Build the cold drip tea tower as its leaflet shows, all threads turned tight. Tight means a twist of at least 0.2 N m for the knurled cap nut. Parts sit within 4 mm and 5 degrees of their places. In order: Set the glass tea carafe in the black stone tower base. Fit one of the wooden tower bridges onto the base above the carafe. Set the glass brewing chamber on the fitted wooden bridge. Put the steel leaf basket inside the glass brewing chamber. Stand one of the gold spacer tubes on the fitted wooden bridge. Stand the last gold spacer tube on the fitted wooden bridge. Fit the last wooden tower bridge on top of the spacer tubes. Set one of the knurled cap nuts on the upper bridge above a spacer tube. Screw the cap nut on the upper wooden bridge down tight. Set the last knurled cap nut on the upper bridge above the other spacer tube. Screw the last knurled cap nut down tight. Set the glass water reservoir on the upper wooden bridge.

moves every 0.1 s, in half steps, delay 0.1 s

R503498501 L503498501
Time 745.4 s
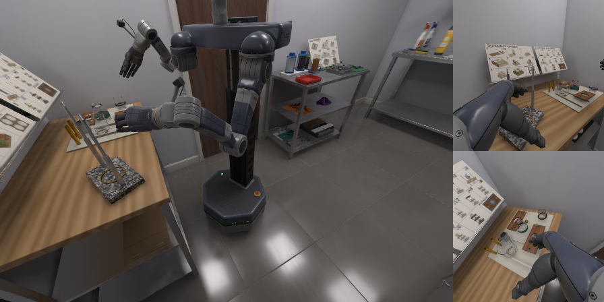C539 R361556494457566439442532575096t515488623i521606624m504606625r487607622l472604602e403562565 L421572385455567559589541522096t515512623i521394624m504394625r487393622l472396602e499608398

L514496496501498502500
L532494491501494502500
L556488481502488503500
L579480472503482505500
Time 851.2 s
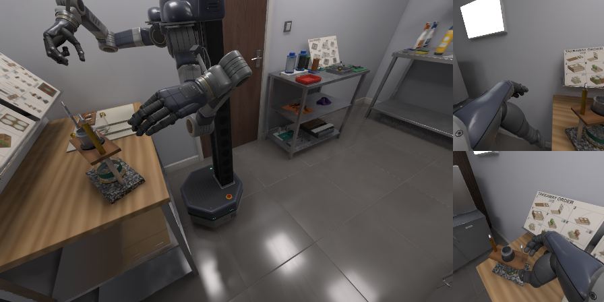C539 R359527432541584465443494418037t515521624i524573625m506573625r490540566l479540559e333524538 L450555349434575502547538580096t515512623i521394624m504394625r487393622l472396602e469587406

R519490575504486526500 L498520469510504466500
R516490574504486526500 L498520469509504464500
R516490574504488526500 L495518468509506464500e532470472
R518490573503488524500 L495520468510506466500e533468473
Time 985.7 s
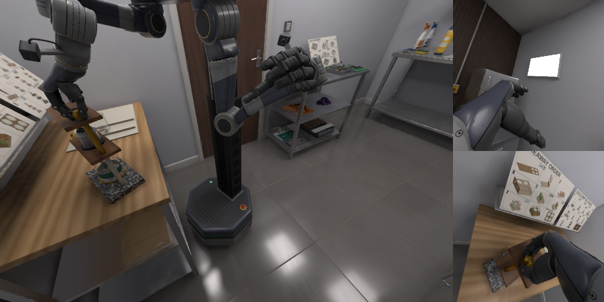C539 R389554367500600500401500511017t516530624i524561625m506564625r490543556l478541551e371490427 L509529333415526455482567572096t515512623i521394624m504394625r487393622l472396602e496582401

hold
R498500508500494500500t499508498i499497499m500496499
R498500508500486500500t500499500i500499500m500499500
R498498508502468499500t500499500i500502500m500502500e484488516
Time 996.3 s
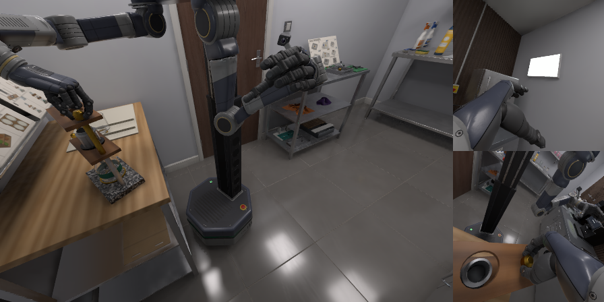C539 R389554368500600501595499530018t515530624i524562626m506564625r490541564l479540558e362509432 L509529334415526455482567572096t515512623i521394624m504394625r487393622l472396602e496582401

R502498503498556501500t501512497r500500497l501500498e455506550
R500498504500582500500t501513497r500500497l500500498
R499498503499598498500r500500497l500500498e441510588
R499500503497604499500t502515496i499492498m500493498l500500498
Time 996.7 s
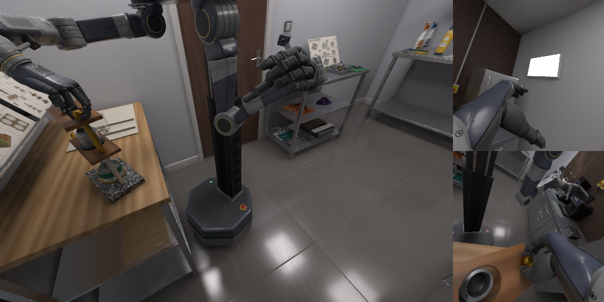C539 R389554368500600501598501482018t514530624i524562626m506564625r490540561l479540555e351511447 L509529334414526455482567572096t515512623i521394624m504394625r487393622l472396602e496582401

R499500503497602499500t502516495i498491497m500492497r500501497l500501498e458478583
R501498502499596498500t502517495i498490497m500491497l500501498e471452566
R501498502500590500500r500501498l500501498e487430545 Le500500500
R501500502500580500500r500501498
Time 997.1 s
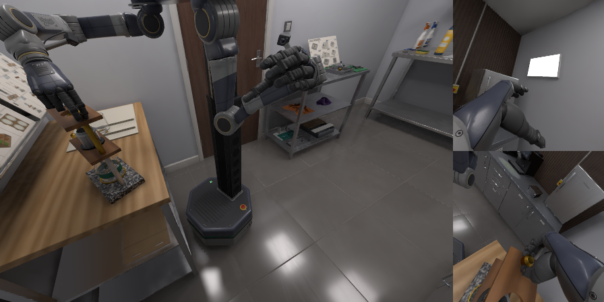C539 R389554368500600500559500420017t514530624i524562626m506564625r490541558l478541552e345501461 L509528334415526455482567572096t515512623i521394624m504394625r487393622l472396602e495582401

R499500503500572500500e509420511
R499500503500572500500
R499500503500574500500e518456480
R499500503500574500500
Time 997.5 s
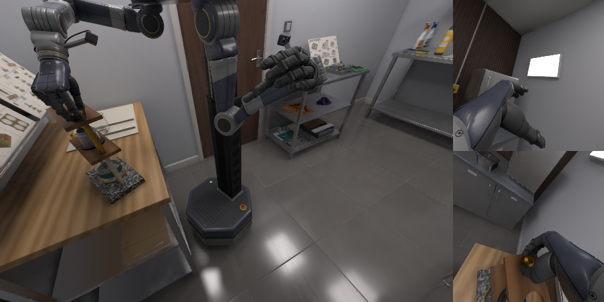C539 R389554368500600500507500400017t514531624i524562626m506564625r490542556l478541551e348487460 L509529334415526455482567572096t515512623i521394624m504394625r487393622l472396602e496582401

R499500503500578500500
R498500504500592500500t504516495r499501499l500501499
R498500504500602500500e551482421
R498500501500606500500
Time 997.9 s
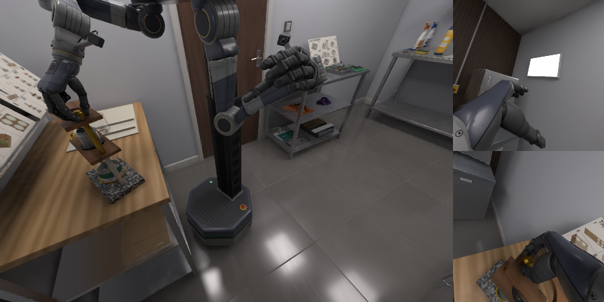C539 R389554368500600500445500416017t515530624i524562626m506564625r490542556l478542551e356482447 L509529334415526455482567572096t515512623i521394624m504394625r487393622l472396602e496582401

R498500504500606500500e566500415
R498500504500606500500
R498500504501596502500e560520432
R499500505501572502500
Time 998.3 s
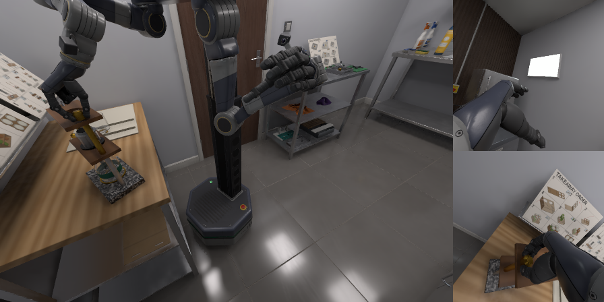C539 R389554368500600500402500481017t515530624i524561626m506563625r490543555l478542551e369484430 L509529334415526455482567572096t515512623i521394624m504394625r487393622l472396602e496582401

R499498505500546500500
R499498505500520500500
hold
R500500504500500500500
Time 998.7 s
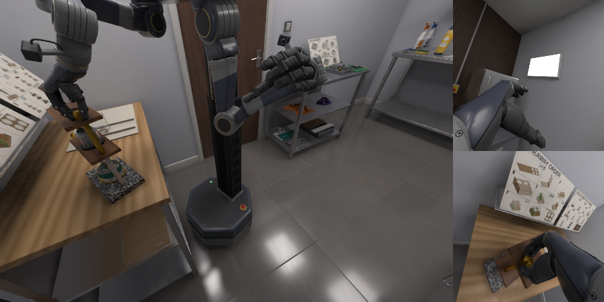C539 R389554368499600500400499510017t515530624i524561626m506563625r490543555l478542551e372486427 L509529333415526455482567572096t515512623i521394624m504394625r487393622l472396602e496582401

hold
Rt501512497i498494498m500495498
R500498504500494500500t500503500i500499500m500499500
R500498504500484500500t500499500i500501500m500501500
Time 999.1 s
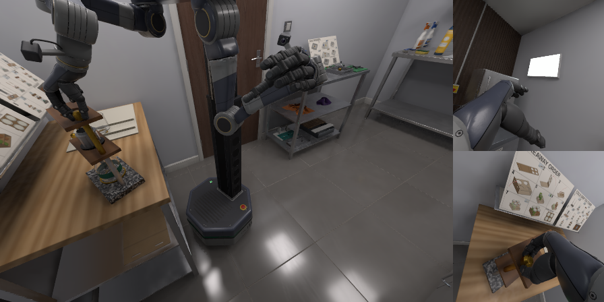C539 R389554368499600500400499508019t515529625i524562626m506564626r490543555l478542551e372486427 L509529334415526455482567572096t515512623i521394624m504394625r487393622l472396602e496582401

R500500504500466500500t500498500i500502500m500502500e483486519
R500500504500444500500t500497500i500503500m500503500
R499498505500420500500t500495500i500506500m500505500r500500501l500499501e454480552
R498498504499404498500t499494499i500508499r500499504l501498503
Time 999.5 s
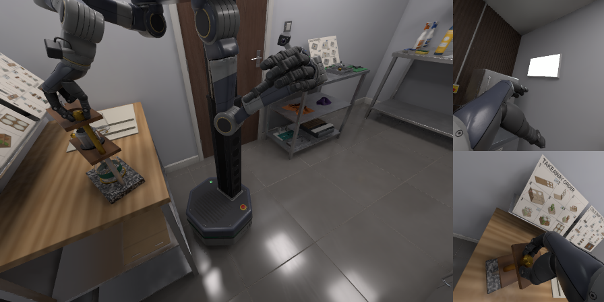C539 R389554368499600500406499467026t516525625i524566626m506567626r490543556l478542551e365483435 L509529334414526455482567572096t515512623i521394624m504394625r487393622l472396602e496582401

R500500504499398498500t499496499i499505499r501497505l501497504e439492578
R500498504500398500500t500499500r500498506l501498506
R502498503500402500500t500501500m500501500r500499503e446512578
R501498502499408498500r500500502l500500503
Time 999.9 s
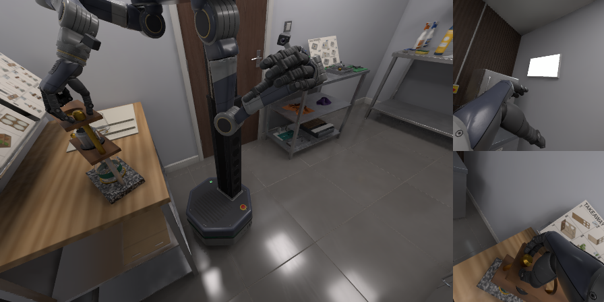C539 R389554368499600501455500411033t515522624i524571625m506570625r490540562l478539557e353483452 L509529334415526455482567572096t515512623i521394624m504394625r487393622l472396602e496582401

R501498502499416498500t500501500i500499500r500500502e461530560
R498498501499424498500l501500502
R498498501499426498500r500500502
R498498501499426498500r500500502
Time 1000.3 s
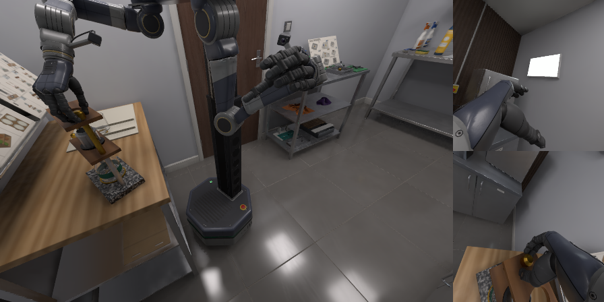C539 R389554368499600501514501401032t515523624i523570625m506570625r490540564l479539559e346492462 L509529334415526455482567572096t515512623i521394624m504394625r487393622l472396602e496582401

R499498503499428498500
R501500502499424498500
R501500502498416501500
R501500502498410501500
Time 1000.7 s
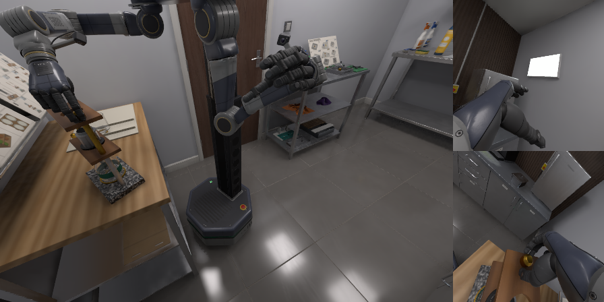C539 R389554368500600500567500426032t515523624i523570625m506570625r490540566l479539560e345508459 L509529334415526455482567572096t515512623i521394624m504394625r487393622l472396602e496582401

R501500502500404500500e532530432
R502500503501400502500 Le498500501
R502500503499398503500
R501498502500402500500e566488410
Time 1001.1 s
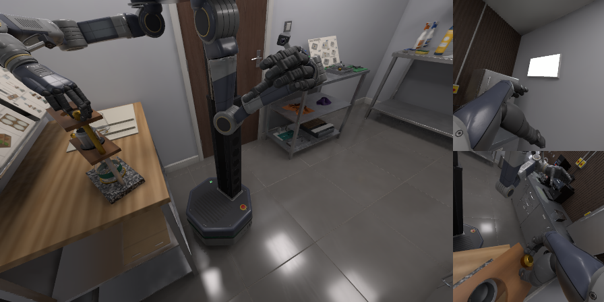C539 R389554368500600500600500491032t515523624i523570625m506570625r490540566l479539560e354512442 L509529334415526455482567572096t515512623i521394624m504394625r487393622l472396602e496582401

R501498502500424500500
R499498503499452503500
R499498505499478503500
R499498505
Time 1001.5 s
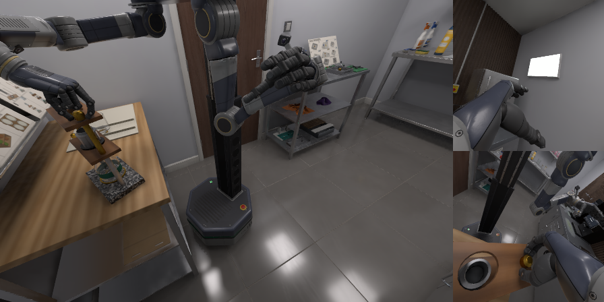C539 R389554368501600500595499531032t515523624i523570625m506570625r490540566l479539560e362510432 L509529333415526455482567572096t515512623i521394624m504394625r487393622l472396602e496582401

hold
R499500503501500502500
hold
R501498502
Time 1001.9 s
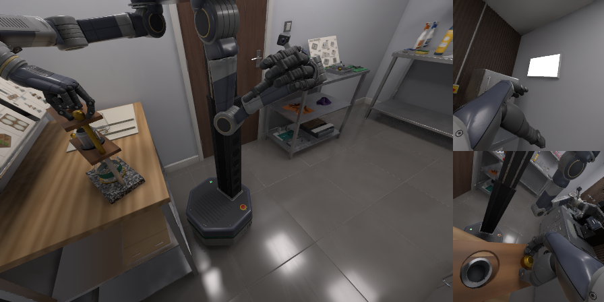C539 R389554368501600500595499531032t515523624i523570625m506570625r490540566l479539560e363510431 L509529334415526455482567572096t515512623i521394624m504394625r487393622l472396602e496582401

Rt500504500i500496500m500495500
hold
Rt500504500i500496500m500495500
Rt500504500i500496500m500495500
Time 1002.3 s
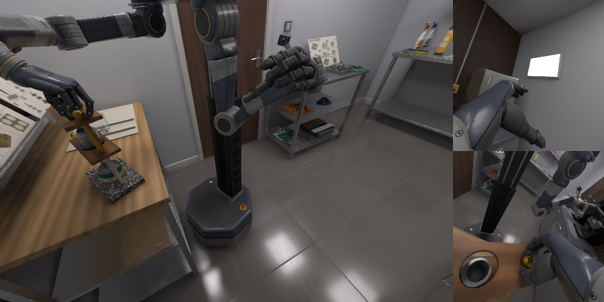C539 R389554368500600500595500531024t515527624i523566625m506565625r490540566l479539560e363509431 L509529334415526455482567572096t515512623i521394624m504394625r487393622l472396602e496582401

Rt500504500i500496500m500495500
Rt500499500i500496500m500499499
Rt500501500i500501500m500498499
Rt500508498i500498499m500495498l500500499
Rt501514496i499495498m500493497r500500497l500500497
Rt501515496i499493498m500492497
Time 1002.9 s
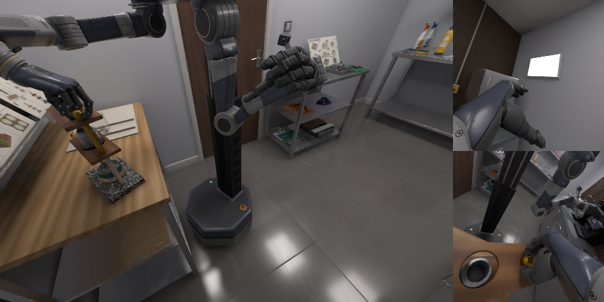C539 R389554368500600500595500531019t515529624i524563625m506563625r490540565l479539559e363509431 L509529334415526455482567572096t515512623i521394624m504394625r487393622l472396602e496582401

R500498504500504500500r500500497l501500497
R500498504500522500500t501514496m500492497r500500497l501501498e481500523
R500500504498546501500l501501498
R500500504498576501500t501512497i499496499m499493498r500500497l500500498
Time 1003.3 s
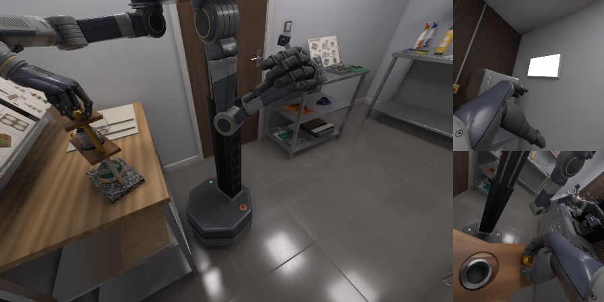C539 R389554368500600500598500519018t515529624i524562625m507563625r490540561l479540555e358510436 L509529333414526455482567572096t515512623i521394624m504394625r487393622l472396602e496582401

R500500504499596498500t501511497l500500498e438512588
R499500505499604498500t501512497r500501497l500500498
R499500503500604500500t501514496i499495498m500492497l500501498e457484581
R499500503500596500500t502515495i499493498m500491496e469462569
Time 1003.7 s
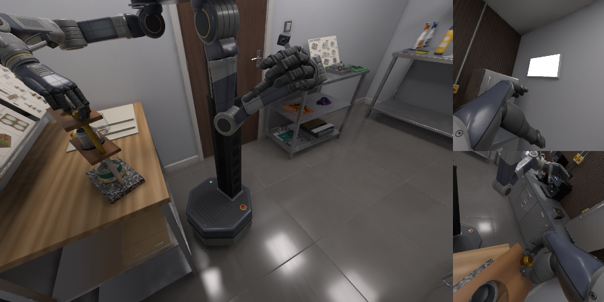C539 R389554368500600500586500450018t515530624i523563625m506563626r490540558l479540553e347510455 L509529334415526455482567572096t515512623i521394624m504394625r487393622l472396602e496582401

R500500504497590499500t502516495r500501499l500501499e480436556
R500500504497582499500l500501499
R499500503500574500500r499501499e507420512
R501500502500572500500
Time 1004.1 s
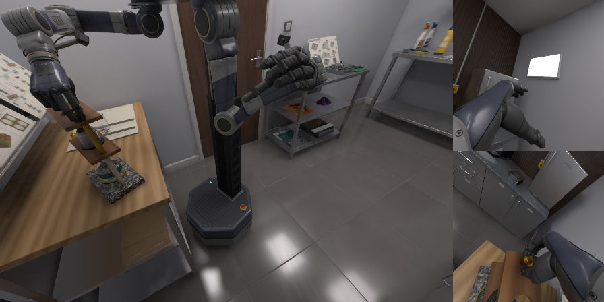C539 R389554368500600500538500407018t515530624i524563625m506563625r490541557l478541551e345495463 L509529334415526455482567572096t515512623i521394624m504394625r487393622l472396602e496582401

R502500503501572502500e517446485
R500500504500572500500t501513496i499494498m500492497r500502499
R499500503500574500500t502515496i499493498m500490497
R499500503501584502500
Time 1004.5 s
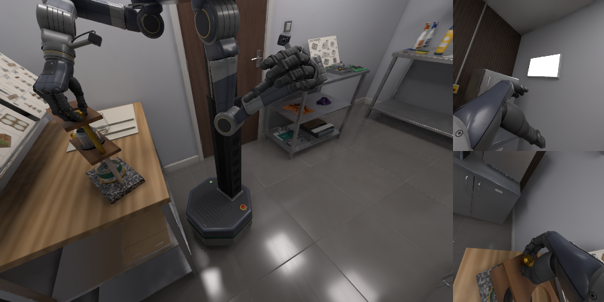C539 R389554368500600500484500401018t515530624i524563625m506563625r490543556l478542551e350485457 L509529334415526455482567572096t515512623i521394624m504394625r487393622l472396602e496582401

R501500502501598502500
R501500502500604500500m500491496e557488415
R499500503500606500500
R499500503500606500500e565510417
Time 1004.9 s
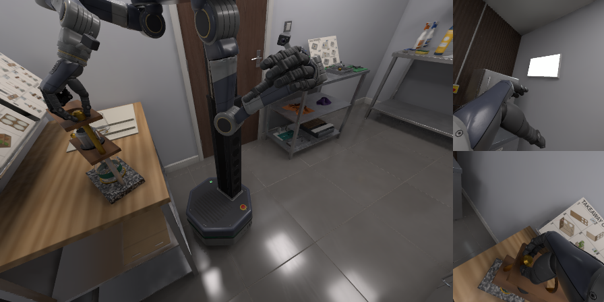C539 R389554368500600500422500437018t516530624i524562625m506562626r490543556l478542551e361482440 L509529334415526455482567572096t515512623i521394624m504394625r487393622l472396602e496582401

R499500503500604500500
R499500503503584501500
R499500503503558501500e537514464
R500500504500530500500
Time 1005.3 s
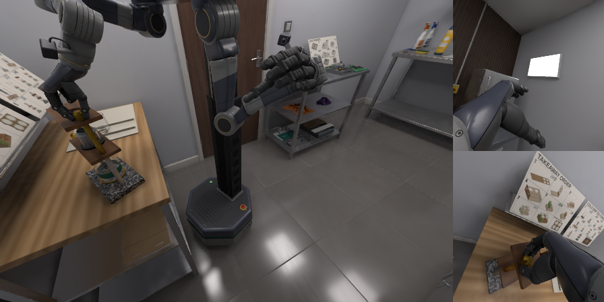C539 R389554368499600500400499501018t516529624i524562625m507562625r490543556l478542551e371486428 L509529334415526455482567572096t515512623i521394624m504394625r487393622l472396602e496582401

R500500504500510500500
hold
hold
R499500503500496500500t501512497i499496499m499494498
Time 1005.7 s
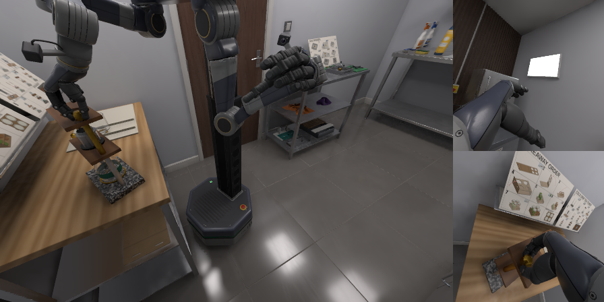C539 R389554368499600500400499510018t516529624i524562625m507562625r490543556l478542551e372486427 L509529334415526455482567572096t515512623i521394624m504394625r487393622l472396602e496582401

R499500503500488500500t500505499i500498500m500497499
R500500504500470500500t500499500i500501500m500501500
R500500504499448498500t500498500i500502500m501502500
R499500503499424498500t499497500i500503500m500503500e457478549
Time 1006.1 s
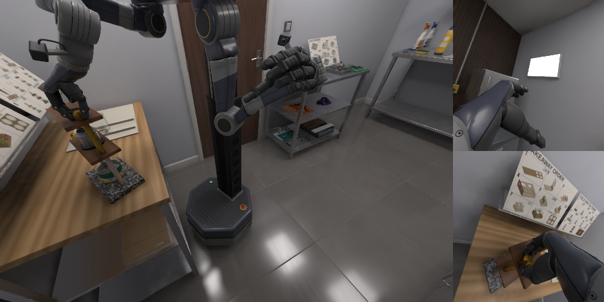C539 R389554368499600500400499493020t516528624i524564625m506564626r490543556l478542551e368485431 L509529334415526455482567572096t515512623i521394624m504394625r487393622l472396602e496582401

R499500503500406500500t499496500i500504500m500504500
R500500504500400500500t499495500i500505500m500507500r500498504l500499503e440490575
R500500504500398500500t499495500r500499503
R500500504500400500500t498496500i500503500m500505500r500498507l501498506e443512580
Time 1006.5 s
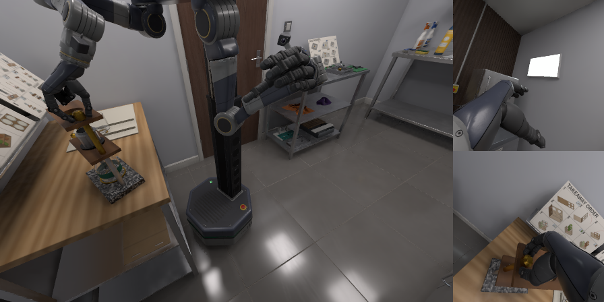C539 R389554368500600501429500430030t516524624i524569625m506569625r490542558l478541553e356482446 L509529334414526455482567572096t515512623i521394624m504394625r487393622l472396602e496582401

R499500503499406498500r500499504
R499500503499414498500t499499500m500501500r500500504l500500503e460528563
R499500503499422498500t500501500m500499500r500500502l500500502
R501500502499426498500t500503500r500499503l500500502
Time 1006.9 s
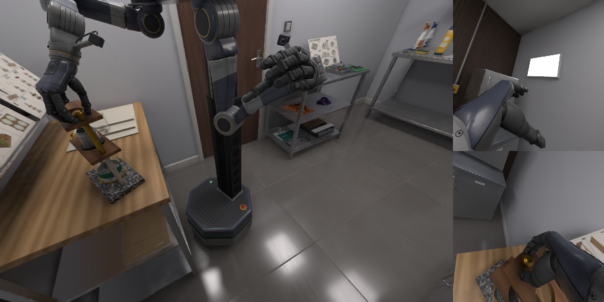C539 R389554368499600501491501400035t515521624i524571625m506572625r490541563l478540558e348488460 L509529334414526455482567572096t515512623i521394624m504394625r487393622l472396602e496582401

R500498500499428498500t501508499i499497500m500497499r500499501l501500501
R498498501499430498500t501512497i499495499m500495498r500500497l501500497
R499500503500428500500t500499500i500501500m500500501r500500501l500500501
R499500503498420501500t499495501i500502500m500502501
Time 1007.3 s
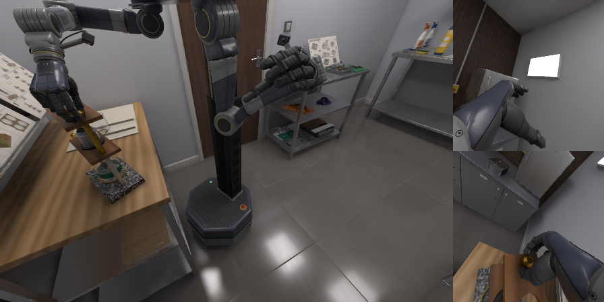C539 R389554368500600500544500410024t516529623i523567625m506568624r490540563l479539557e345503461 L509529334415526455482567572096t515512623i521394624m504394625r487393622l472396602e496582401

R501500502498412501500t499493502r500500502l500500502
R501500502500406500500t500497501r500500501e529536434
R501500502500400500500
R501500502500398500500t500501499e553498408
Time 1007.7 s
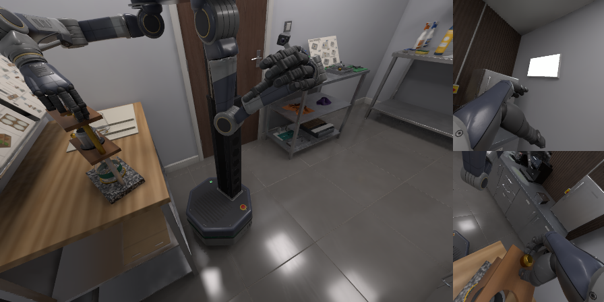C539 R388554368501600500591499458033t515522625i523570625m506571625r490540566l479539560e350512448 L509529334415526455482567572096t515512623i521394624m504394625r487393622l472396602e496582401

R501500502501398502500
R501500502499418503500
R502498503498444501500
R500498504499470503500
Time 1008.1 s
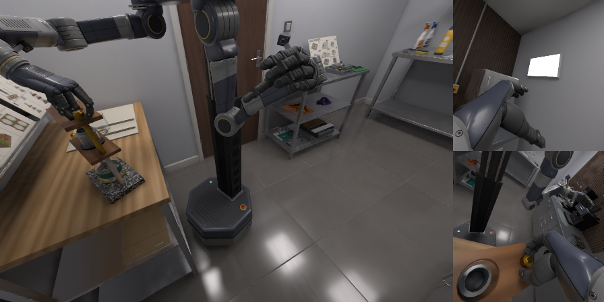C539 R389554368501600500597499523032t516524624i523570625m506571625r490540566l479539560e361510433 L509529333415526455482567572096t515512623i521394624m504394625r487393622l472396602e496583401

R499498505501490502500
hold
R499500503
hold
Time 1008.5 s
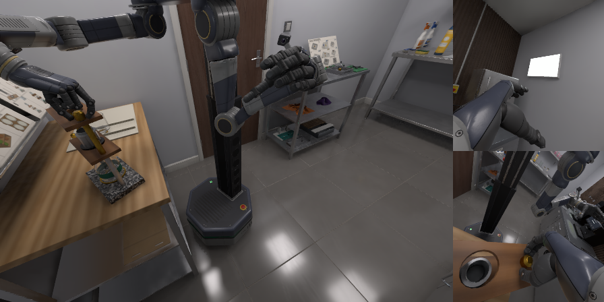C539 R389554368501600500595499531032t515524624i523570625m506571625r490540566l479539560e363510431 L509529334415526455482567572096t515512623i521394624m504394625r487393622l472396602e496583401

hold
hold
Rt500503500i500496500m500495500
hold
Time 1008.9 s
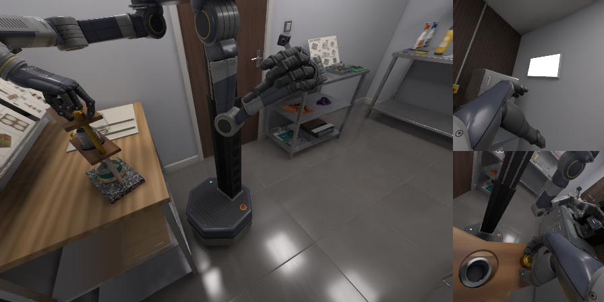C539 R389554368501600500595499531031t515524624i523570625m506570625r490540566l479539560e363510431 L509529334415526455482567572096t515512623i521394624m504394625r487393622l472396602e496583401

Rt500503500m500495500
Rt500503500i500496500m500495500
Rm500495500
Rt500503501i500496501m500499500
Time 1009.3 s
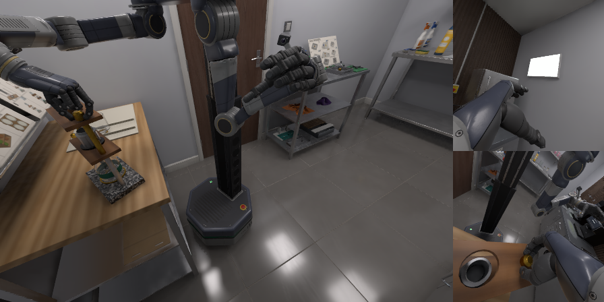C539 R389554368501600500595499531022t515527624i523565625m506564626r490540566l479539560e363510431 L509529334415526455482567572096t515512623i521394624m504394625r487393622l472396602e496583401

Rt500503500i500499500m500498499
Rt500510497i500497498m500495497r500500497l500500498
Rt501516495i499494497m499492496l501500497
Ri499493498r500500497
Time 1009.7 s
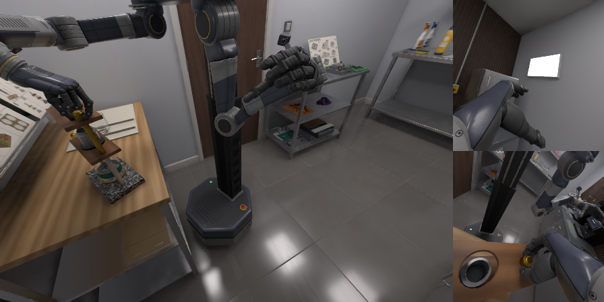C539 R389554368501600500595499531020t515529624i524564625m506563625r490540565l478539558e363510431 L509529334415526455482567572096t515512623i521394624m504394625r487393622l472396602e496583401

R500498504500508500500t501515496i499492498m500491497r500500497l501501497e494496506
R500498504500526500500r500500497e478496525
R500498504498552501500r500500497l500500498
R499500505498580501500t502514496i499494498m499493497r500500497l500500498
